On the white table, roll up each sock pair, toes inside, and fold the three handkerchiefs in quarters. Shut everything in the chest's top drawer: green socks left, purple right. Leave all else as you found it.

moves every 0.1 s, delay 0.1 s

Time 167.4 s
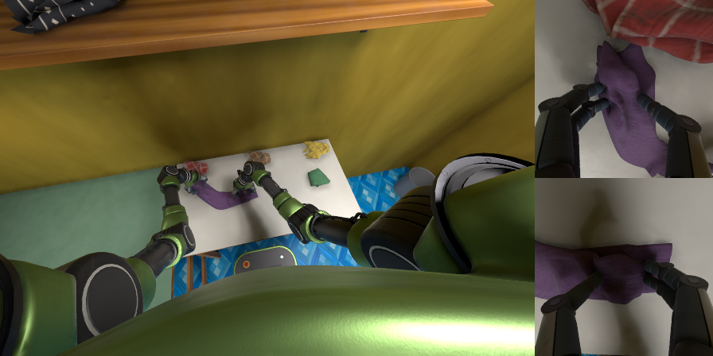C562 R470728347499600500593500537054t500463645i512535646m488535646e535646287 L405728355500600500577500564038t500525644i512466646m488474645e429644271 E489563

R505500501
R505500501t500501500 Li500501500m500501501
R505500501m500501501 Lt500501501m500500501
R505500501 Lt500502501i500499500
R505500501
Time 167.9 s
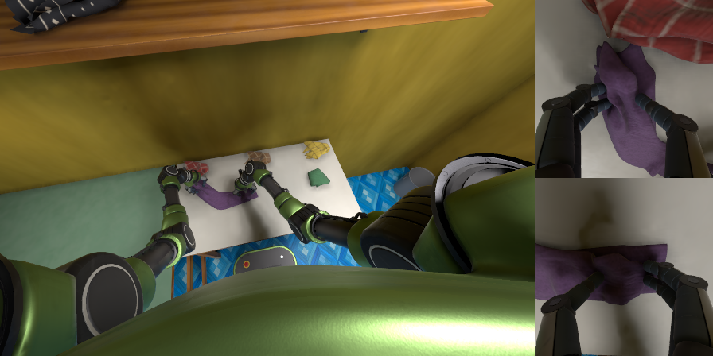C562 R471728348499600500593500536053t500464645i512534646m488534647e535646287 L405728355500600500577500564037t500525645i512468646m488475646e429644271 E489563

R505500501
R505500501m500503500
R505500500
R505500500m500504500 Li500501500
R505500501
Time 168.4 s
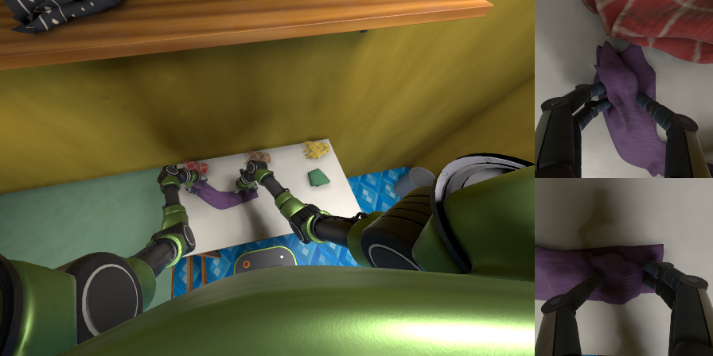C562 R473728349499600500593500536053t500464645i512535646m488533646e536646287 L405728355500600500577500564038t500526645i512467646m488475646e429644271 E489563

R505500501m500504501
hold
hold
Rm500501500
Rt500501501
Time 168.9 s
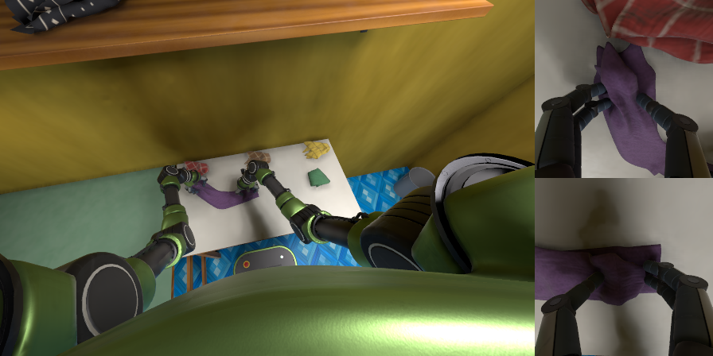C562 R474728349499600500593501536054t500464646i512535646m488536647e536646287 L405728355500600500577500564037t500526645i512468646m488476646e429644271 E489563

hold
Rm500501500
hold
R501501499 L500500499
Rt500501499
Rm500501500
Rm500500499
Rm500500499
Rm500499500
Rt500502500m500500501
R503500499 L504500499
R507500500i500501501 L508500499500499500500
R514501500500499500500 L514500499
R521501501 L521500499
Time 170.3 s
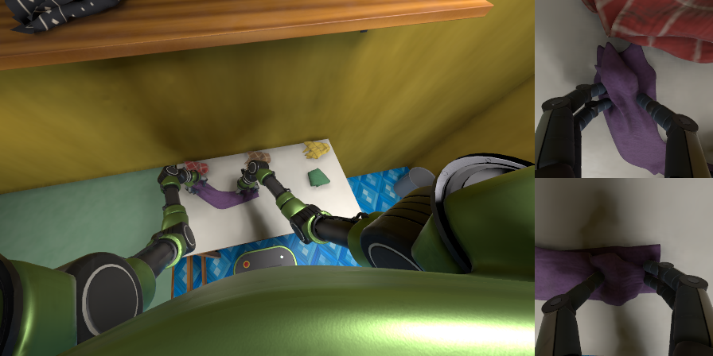C562 R475728349499600500593501537053t500464645i512534647m488534647e537646286 L406728355500600500576500565038t500526645i512468646m488476646e430644270 E489563

R527501501t500501500 L527500499500499500500
R531501501500499500500 L530501499
R533501501i500502500 L531501499500499500500
R533501502500499499500m500502500 L532501499
R532501502500499499500 L533501498500499500500
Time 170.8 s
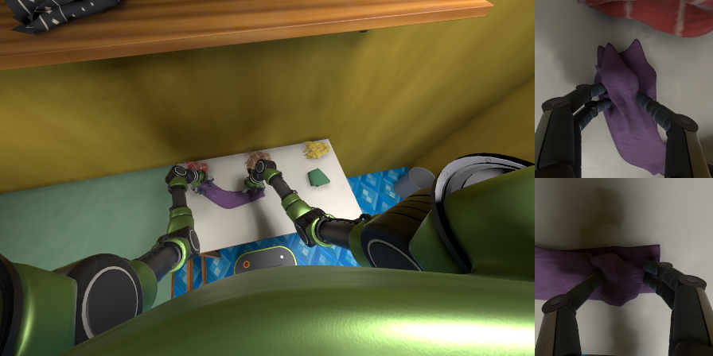C562 R486728350499600500593501538053t500464645i512534647m488534647e541648283 L417728356499600500575501566037t500526645i512468646m488475646e434646267 E489563

R532501502i500503500 L532501499
R533501502500499500500m500503500 L532501498500499499500
R533501501500498500500 L533501498500499499500
R533501501 L533501498
R533501501 L533501499500498500500
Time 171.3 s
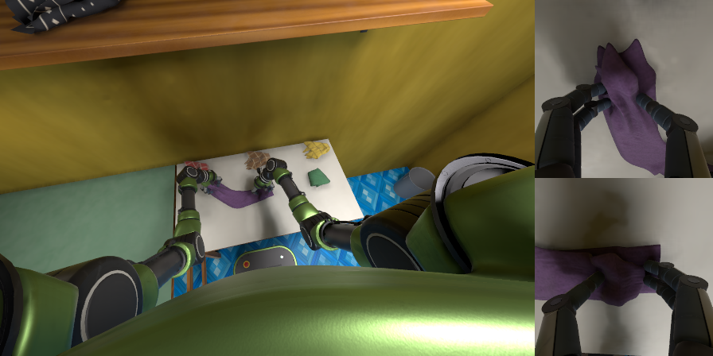C562 R498728351499600500592501540054t500464645i512535647m488535646e546649281 L429728356499600500575501567037t500526645i512468646m488475646e438648264 E489563

R533501502500499499500t500501500 L532501499
R533501502t500500501 L532501499
R533501502500499499500t500500501 L532501498500499499500
R532501502t500501500 L532501498
R532501501500499499500 L532501498500499499500
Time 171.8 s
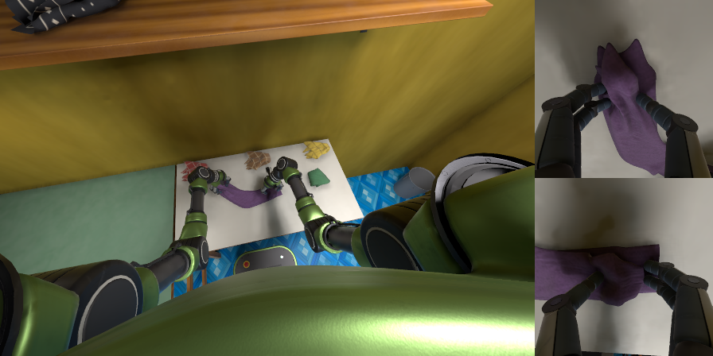C562 R509728352499600500591500540056t500462646i512536647m488535646e549650279 L440728356499600499573501568037t500526645i512468646m488475646e442649262 E489563

R532501501500499499500t500502499i500501500m500502501 L532501498
R533501501500498499500 L532501499500499500500
R533501502 L532501499
R533501502t500502500 L532501499501498500500
R533501502500499499500i500500501 L532501498
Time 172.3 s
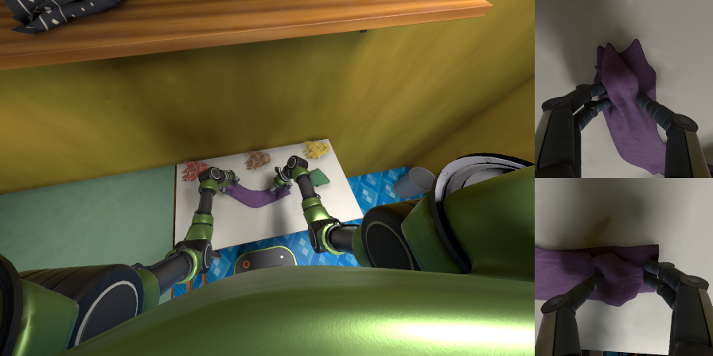C562 R522728353500600500591500542055t500463645i512536646m488535647e551650278 L452728356499600499573501569037t500526645i512468646m488475646e444649261 E489563

R532501501 L532501498
R530501501500499500500m500502500 L531501498500499499500
R526501501500499500500 L526501498
R521501501i500501500 L521501499
R514501500500499499500 L514501499
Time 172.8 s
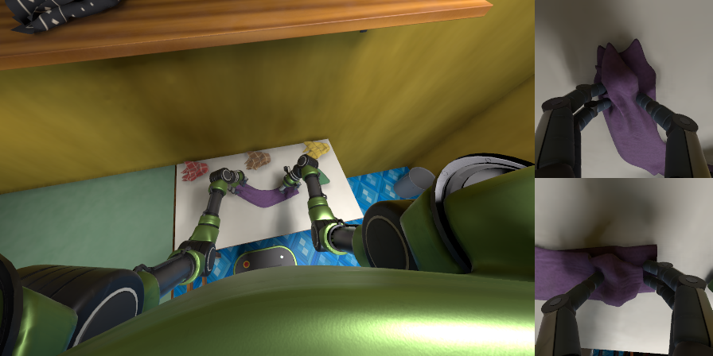C562 R533728354500600500590500543054t500464645i512534647m488535647e553650279 L464728356500600500571500570037t500526645i512468646m488475646e447649260 E489563

R508501500i500502500
Rm500501500
Rt500502500
Ri500502500
hold
R501499499t500506500i500496500m500496500 L501499499
R501492499500501500500t500505500i500495500m500495500 L500492498t500503500m500498500
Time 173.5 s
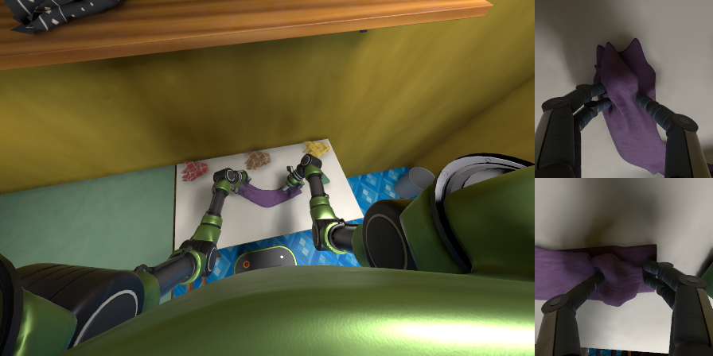C562 R536728354500600500590500544054t500464645i512535647m488535647e553650279 L466728356500600500571500570037t500526645i512468646m488475646e447649260 E489563

R500483500500502500500t500505500i500495500 L498483497t500506500i500499500m500494500
R497470501500504500500t500505500i500495500m500495500 L494470495t500507500m500492500
R492463501500507500500t500505500i500495500m500495500 L488462492501502500500t500506500
R483466500500511500500t500506499i500495499m500495499 L477463485500503500500t500503500
R475474501500515500500t500501500i500499500m500499500 L467469479500505500500
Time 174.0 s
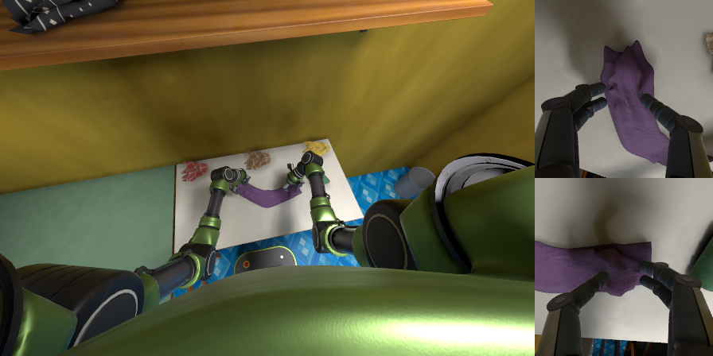C562 R534719354500600500592500539039t500472646i512527647m488528647e553650275 L464719354500600500572500569049t500533645i512467646m488468646e446650255 E489563

R467483501500517501500t500500501i500499500m500499500 L458477474500505500500
R463487502500517501500t500499500 L454482471500505500500
R460491501500516501500 L452486470500505500500
R458492501500515500500 L452489469500505500500
R456494501500514500500 L451491468499504500500
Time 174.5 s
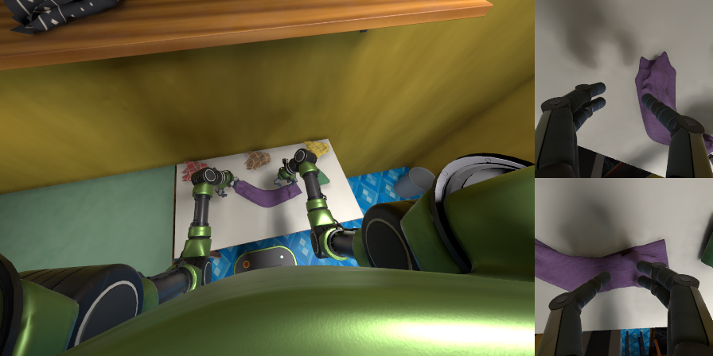C562 R519713355500600499599500516036t500473645i512526647m488526646e551651273 L445710342501600501577499564050t500534645i512467646m488467646e444651245 E489563

R454495502501514500500 L451492468499504501500
R451496502501515501500 L452493468499504501500
R448497503501517500500 L453494468500505501500
R445499503500519500500 L455495469500505500500
R443501504500521499500 L458496470500504500500
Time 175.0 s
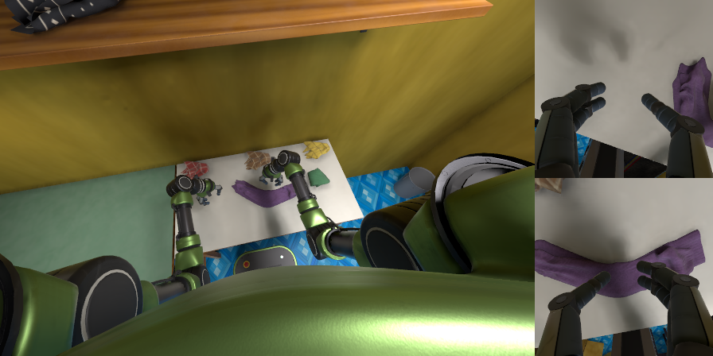C562 R502712357501600500600499496036t500473645i512526647m488526646e548650275 L428708331500600500580500560050t500534645i512467646m488467646e445652239 E489563

R442503504500521499500 L462497472499503500500
R442505505500521499500 L466497473499503500500
R442507505500521499500 L469498475500503501500
R443508506500520499500 L471498477500503501500
R445509506500519499500 L474498479500503501500
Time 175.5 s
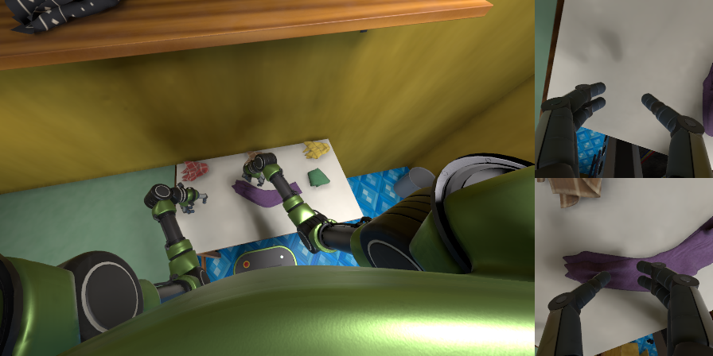C562 R479714359503600498595497468036t500473645i512526647m488526646e539648282 L413707320501600500583499556050t500534645i512467646m488467646e446652238 E489563

R450509505500517499500 L478498482
R459507504500514499500 L483499486
R470505503500510499500 L489499490499501500500
L494499494
R493501500
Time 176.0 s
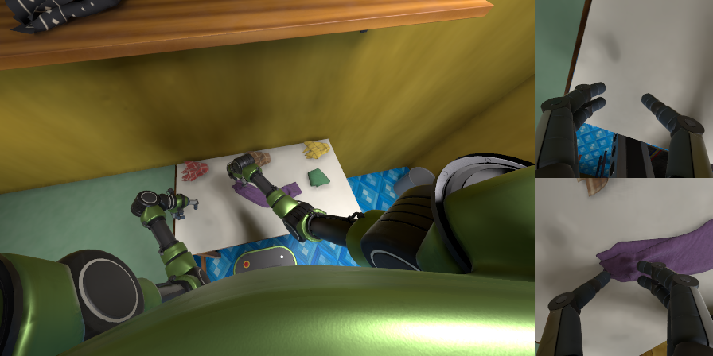C562 R461717361505600497586494449036t500473645i512526647m488526646e529643289 L406707314501600500585500553050t500534645i512467646m488467646e446652238 E489563

hold
hold
hold
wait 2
R502499500
hold
